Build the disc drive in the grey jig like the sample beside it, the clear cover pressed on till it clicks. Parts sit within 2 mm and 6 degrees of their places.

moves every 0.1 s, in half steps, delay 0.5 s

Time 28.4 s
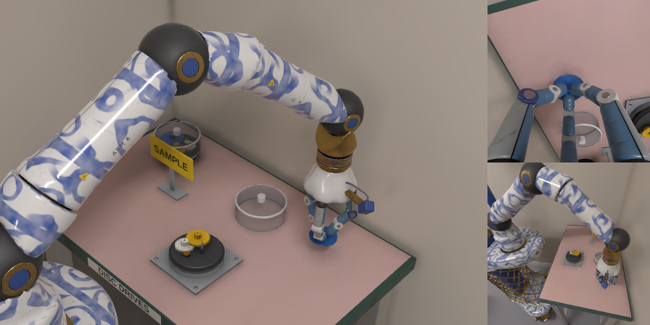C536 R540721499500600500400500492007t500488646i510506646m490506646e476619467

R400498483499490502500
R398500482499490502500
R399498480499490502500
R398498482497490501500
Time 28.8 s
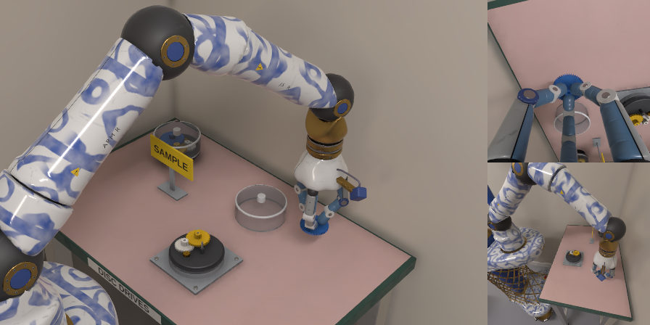C536 R534713498501600500401501488007t500488646i510506646m490506646e470611464

R401500484497490501500
R408502485499492502500
R431510487499494502500
R457516493499496502500
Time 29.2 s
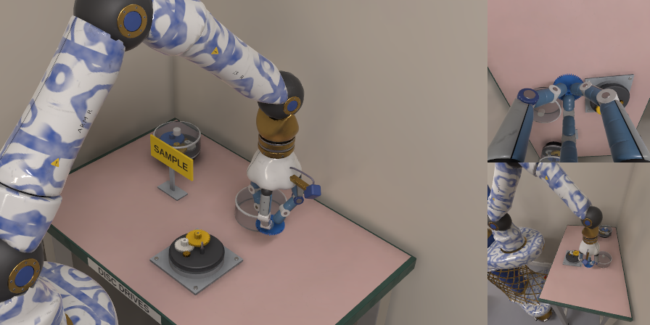C536 R513711494501600501402501481007t500488646i510506646m490506646e458599460

R481520498
R494516499
R498510499
hold
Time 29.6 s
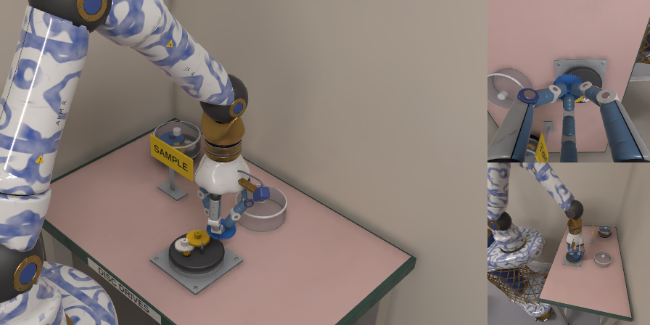C536 R492711491501600501403501474007t500488646i510506646m490506646e447591454

hold
hold
hold
Rm504496498
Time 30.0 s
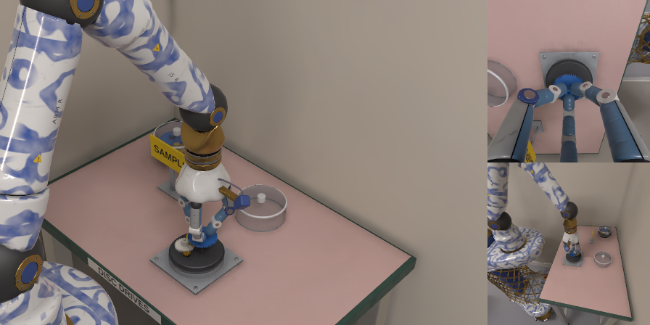C536 R486715490500600500404500472007t500488646i510506646m490506646e446591454

R503504499500498500500
R501506498
R500508500
R500508500
R500510500
R500512500
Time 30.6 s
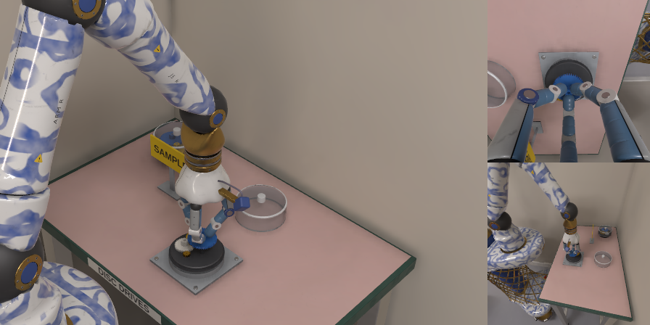C536 R486716490500600500404500472007t500488646i510506646m490506646e446591454

R500514500
R500514500
R500512500
hold
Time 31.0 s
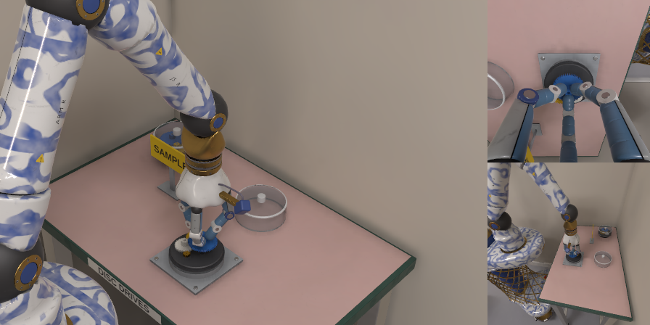C536 R486717490500600500404500471007t500488646i510506646m490505646e447592455

hold
hold
Rt500502499i497499499m503498499
Rt500501500i499500500m501500500
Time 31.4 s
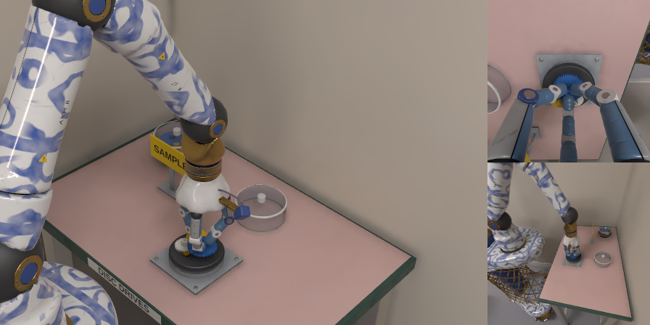C536 R486720490500600500404500471007t500488646i510506646m490505646e448593457

Rt500499500i501500500m499500500
Rt500498500i502501500m498501500
Rt500497500m498501500
Rt500497500i502502500m497501500
Ri502501500m497501500
Ri502501500
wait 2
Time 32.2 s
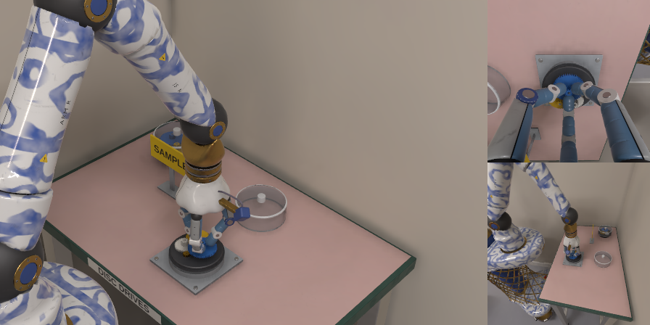C536 R486721490500600500404500471011t500487646i511507646m488506647e448594457

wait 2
R500484500e487494496
R503466504t500498500i502501500m498502500
R516456521t500497500i503502500
R533456542
R550472566m499501500
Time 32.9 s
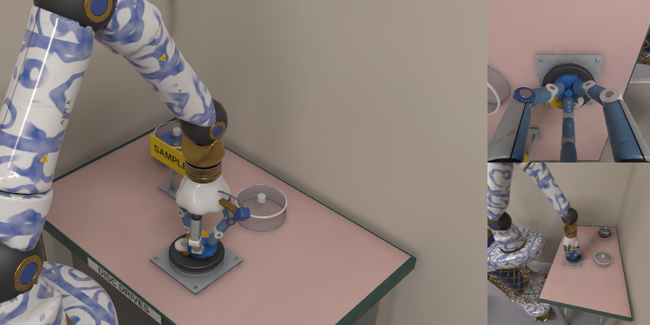C536 R486721490500600500404500471016t500484646i514508646m486507646e448594457

R560490582
R566500589
R566500589e537556558
R565498587e536558555
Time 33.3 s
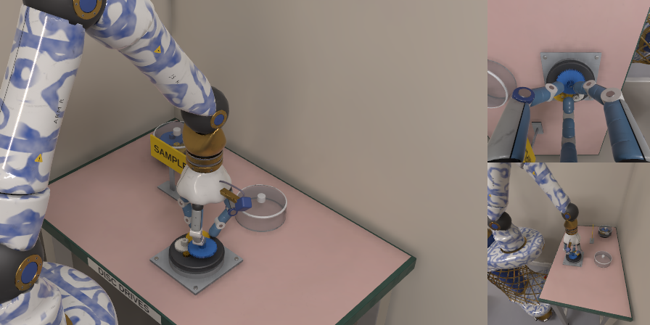C536 R487715491500600501404500471019t500482646i515509646m484509646e446592455

R560500579e535560548
R543508558
R526514534
R511510514
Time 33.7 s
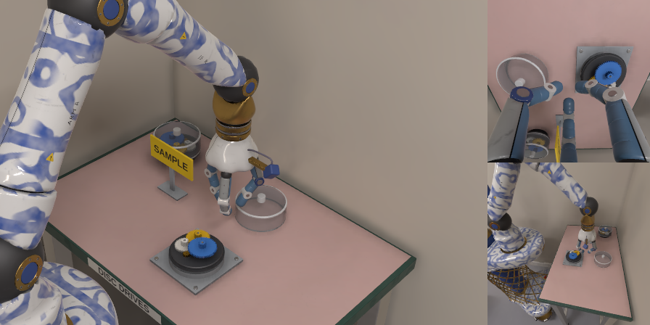C536 R500711508500600500404499471022t500481646i517510646m483510646e452599464

R505504504
hold
hold
R501514498
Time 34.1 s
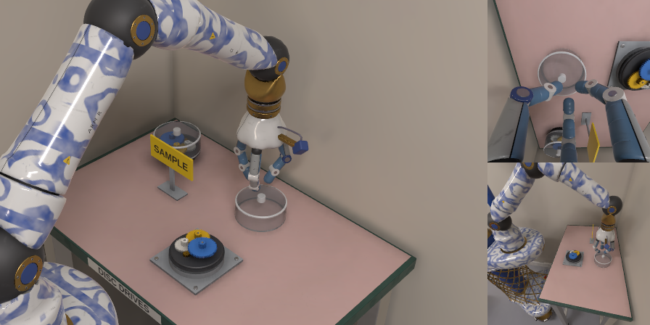C536 R512712524499600499404499471022t500481646i517510646m483510646e459612475

R502528496
R502536496
R501536498
R499530497
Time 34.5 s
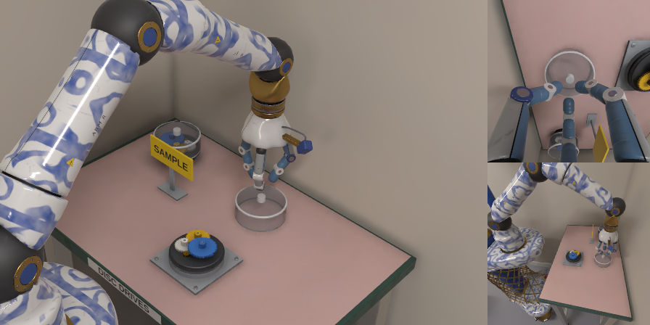C536 R513713526500600500404500471022t500481646i517510646m483510646e460614476

R500520500
hold
R500502500
Rt500502500i498499500m502499500
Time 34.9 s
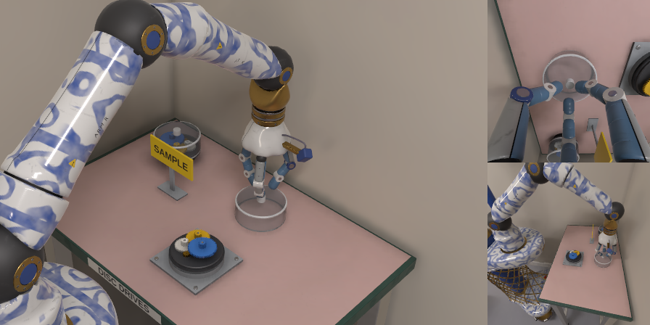C536 R513718525500600500404500471022t500481646i517510646m483510646e461616477

Rt500504500i496497500m504498500
hold
Rt500504500i496497500m504498500
Rt500504500i496498500m504497500
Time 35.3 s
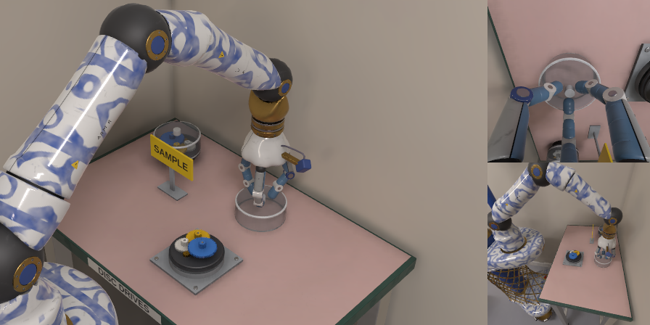C536 R513723525500600500404500471022t500481646i517510646m483510646e463618478

Rt500504501i500501500m500500499
Rt500501500i497499499m503499499
Rt500503497i493496496m507496496
Rt500506496i488493494m511493494
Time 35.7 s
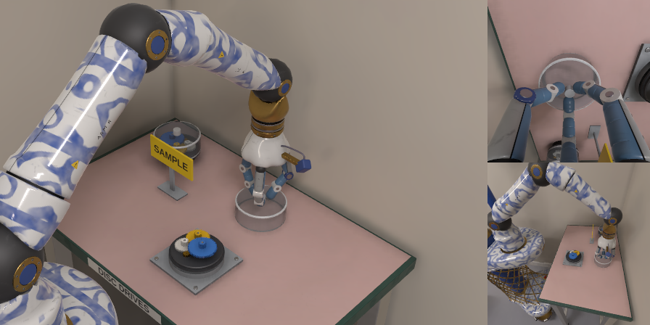C536 R513723525500600500404500471015t500485646i514508647m486508647e463618478

hold
Ri490495495m510495495
hold
hold
R500486500
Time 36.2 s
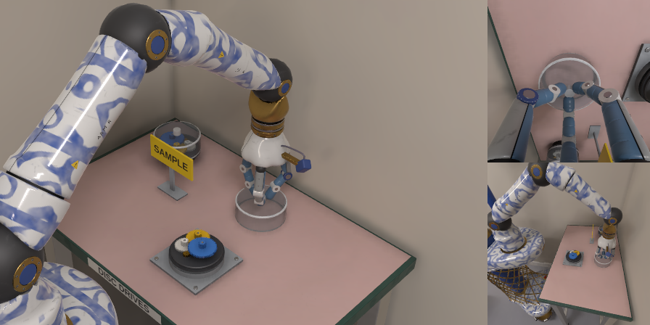C536 R513723525500600500404500471012t500487646i513507647m487507647e462618478

R500472500
R498456499
R498450499
R500466500
hold
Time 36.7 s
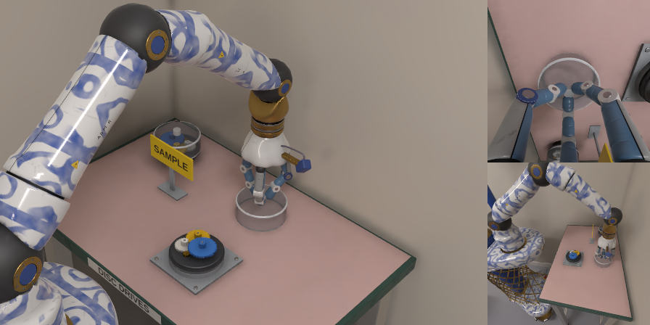C536 R513723525500600500404500471011t500487646i512506646m487506646e462618478

hold
hold
R497480496m511496495
R492460489
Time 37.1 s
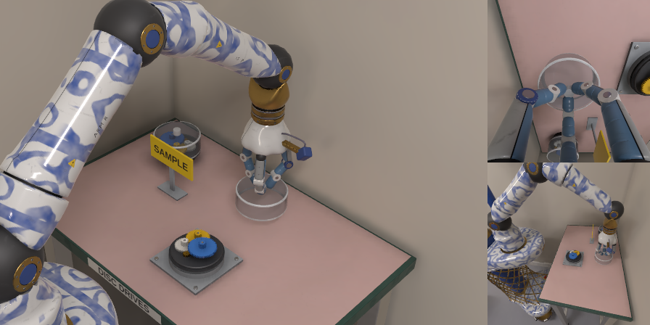C536 R513715525500600500404500471011t500487646i512506646m487506646e461614475

R473454469
R454460449e456440461
R440474431e449436453
R432490423
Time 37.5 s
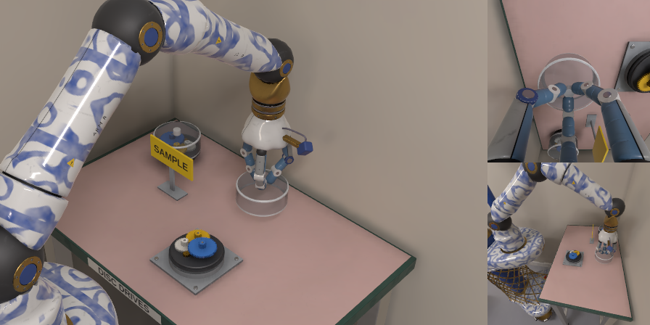C536 R513713525500600500404500471011t500487646i512506646m487506646e461613475

R430500420
R428500419
R429500422
R436504430
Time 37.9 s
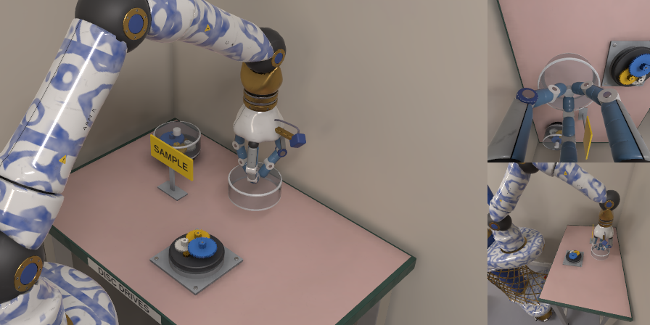C536 R508705519500600501404500471011t500487646i512506647m488507646e455605469

R459520452
R480534477
R494534495
R498524499
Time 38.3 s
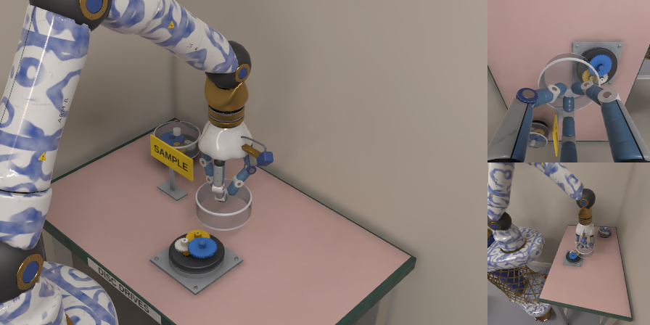C536 R493704503500600501404501471011t500487646i512506647m488507646e446593457

hold
hold
R500500500
hold
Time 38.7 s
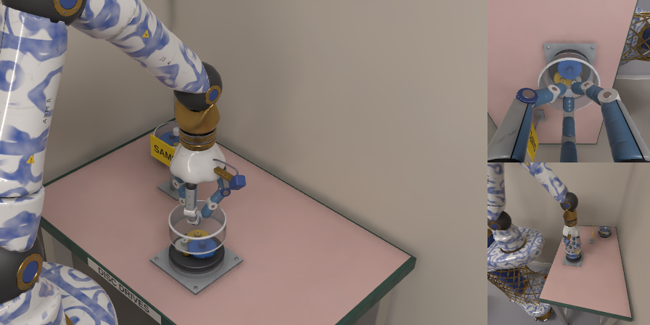C536 R484708492500600501404500471011t500487646i512506647m488507646e442589451

hold
R500506500
R500512500
R500514500
R501514498
R501514498
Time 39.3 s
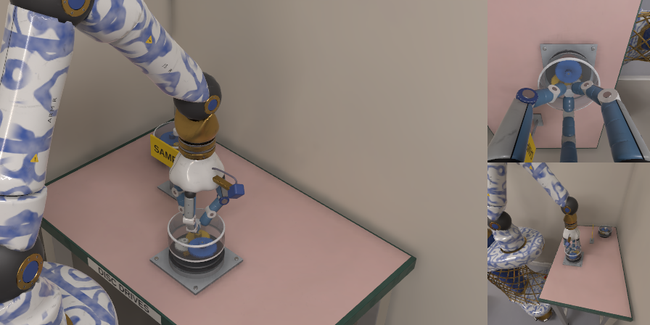C536 R483711492500600500404500471011t500487646i512506647m488507646e443590452

R500512500
R500510500
R500510500
R500512500
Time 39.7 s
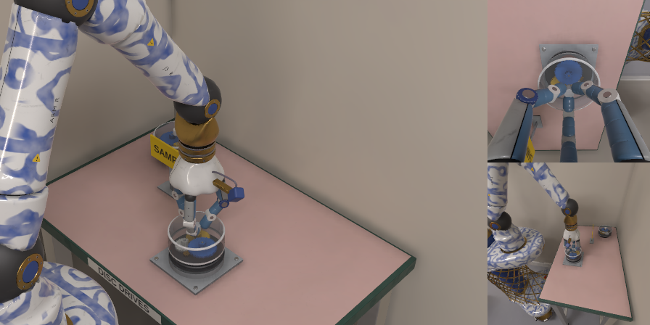C536 R483713492500600500404500471011t500487646i512506647m488507646e444591454

R500518500e501508516
R500522500t500507497m510497496
R500524500t500506497m510495495
R500524500
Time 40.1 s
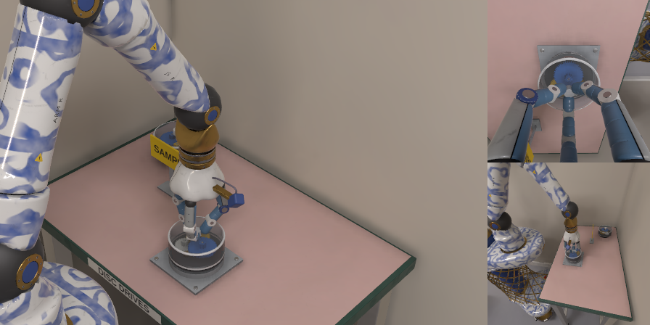C536 R483716492500600500404500471011t500487646i512506647m488507646e445592455

R500522500
R500514500
R500504500
R500496500
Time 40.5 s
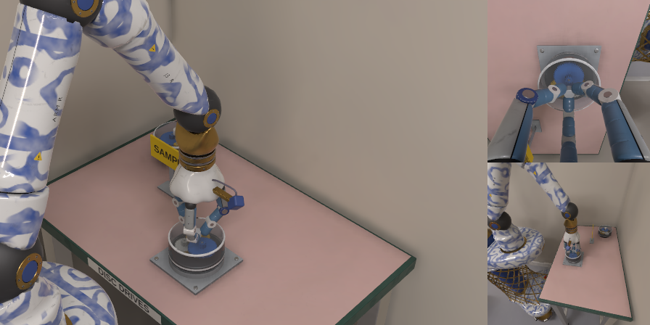C536 R484717492500600501404500471011t500488646i512507646m488507646e445592457

R500490500
hold
R500494500
hold
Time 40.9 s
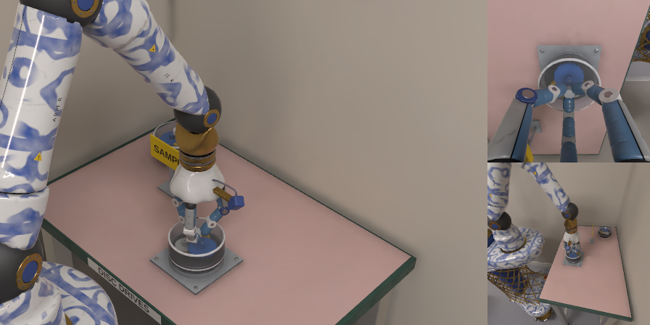C536 R484717492500600500404500471011t500488645i512507646m488507646e445592457

hold
R500504500
R500508500t500505498i492496496m508496496
Rt500502499i497499499m503499499
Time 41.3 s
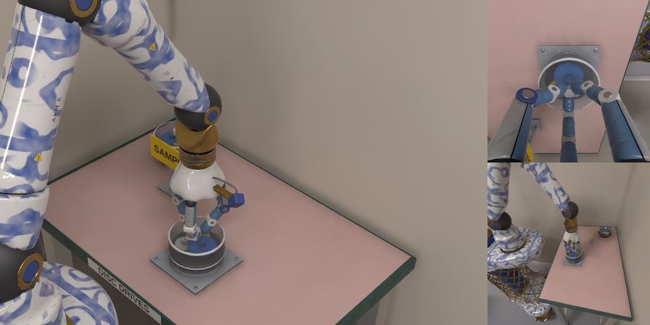C536 R484716492500600500404500471011t500487646i512507646m488507646e444592456

Rt500499500i501500500m499500500
Rt500499500i501501500m499501500
Rt500498500i502501500m499501500
Rt500497500i502501500m498501500
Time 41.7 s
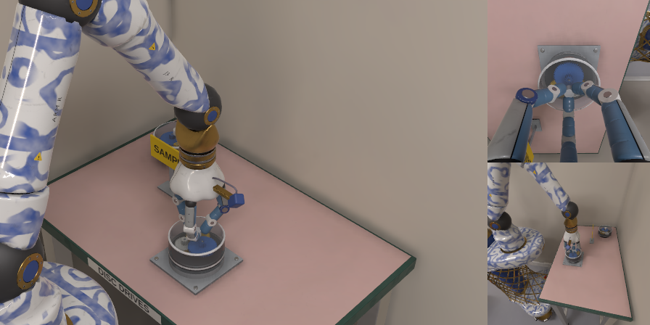C536 R484716492500600500404500471011t500487646i512507646m488507646e444592456

Rt500497500i503502500m497502500
Ri503502500
Rt500499500
hold
R500498500t500497500i502501500m499501500
R500486500t500491500i507504500m494504500
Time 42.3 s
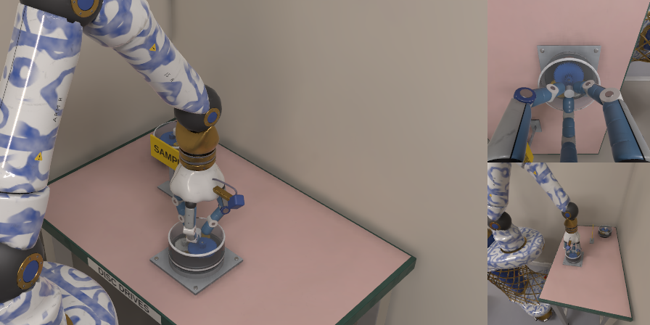C536 R484716492500600500404500471016t500484646i514508647m486508646e445592456

R500470500t500486500i511507500m489507500
R500444500t500486500i512507500m488507500
R500424500m491505500
R501412498
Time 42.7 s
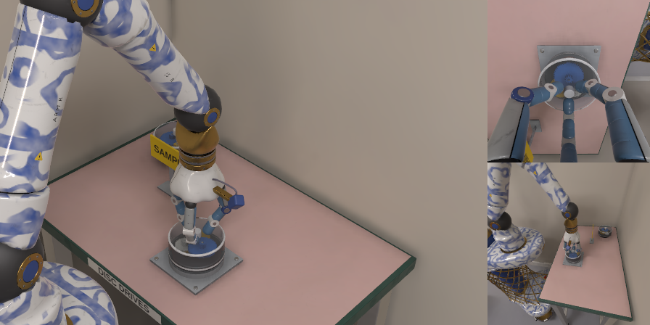C536 R484717492500600500404500471022t500482646i517509647m483509646e445592456

R501410498
R500426500t500499501
R499452502
R500476500
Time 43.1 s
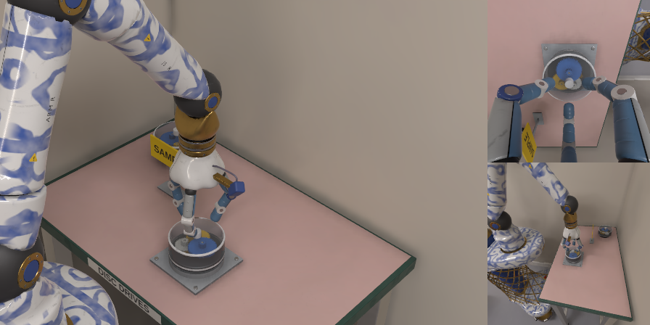C536 R484708492500600501404500471049t500467646i528516647m473516647e442589452

hold
hold
hold
hold
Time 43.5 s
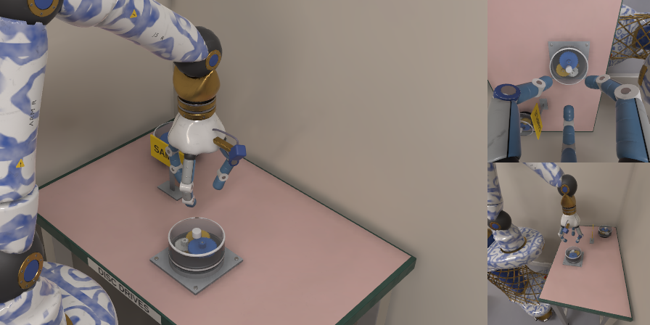C536 R483691492500600501404500472055t500464647i531517647m469518647e437585442

hold
hold
hold
hold
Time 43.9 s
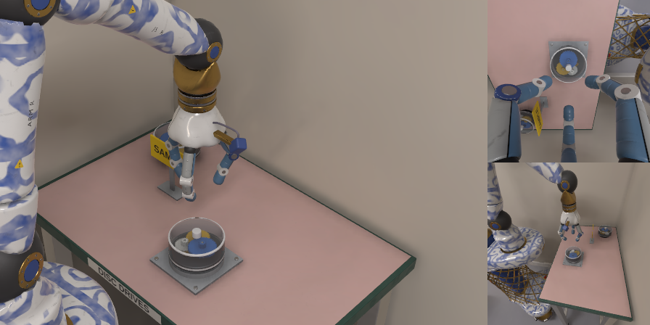C536 R484689492500600500404500471055t500464647i531518647m469518647e436584441

hold
hold
hold
hold
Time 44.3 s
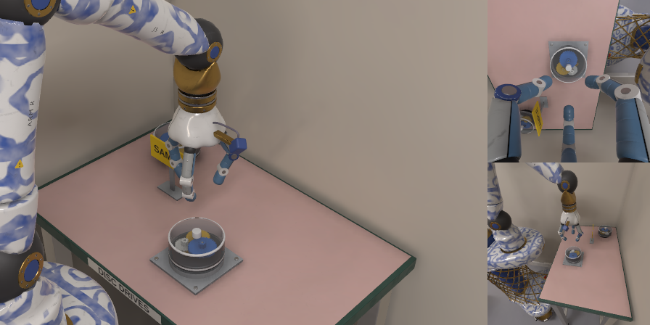C536 R483689492500600500404500471055t500464647i531518647m469518647e436584441

hold
hold
hold
hold
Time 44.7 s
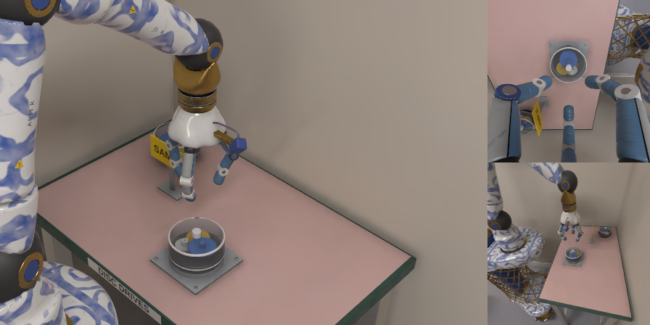C536 R483689492500600500404500471055t500464647i531518647m469518647e436584441

done
